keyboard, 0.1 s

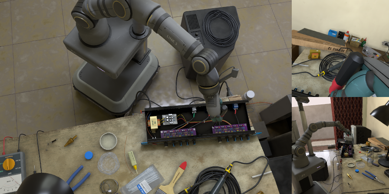R 251 893 221, 45 89 -8, -17 0 -99, 5, tips 9 27 105, 15 52 105, 6 37 63. Camera 1806, 0 95 30, 100 0 0

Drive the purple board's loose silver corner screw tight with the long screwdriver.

> x5 thumb 0 -4 1 index -1 3 1
